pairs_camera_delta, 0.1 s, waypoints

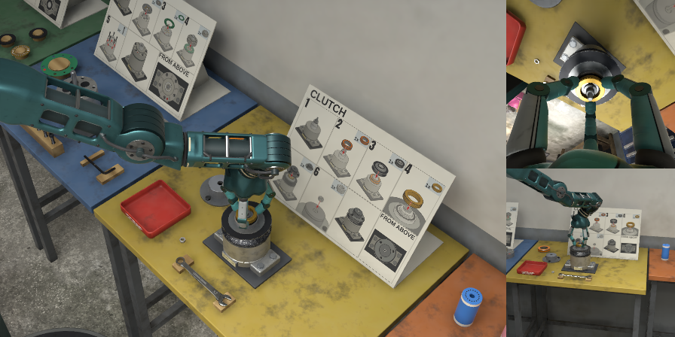R -14 98 1586, 0 69 72, 78 45 -43, 40, tips 0 -29 152, 24 14 152, -25 14 152. Camera 2177, 0 -69 -72

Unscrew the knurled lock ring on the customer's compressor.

position x=+0 y=+1 z=-1 rotation rx=-0.1 ry=+0.2 rz=+0.1 grip=-14 thumb thumb_x=+0 thumb_y=+12 thumb_z=-4 index index_x=-12 index_y=-8 index_z=-5 middle middle_x=+12 middle_y=-8 middle_z=-5
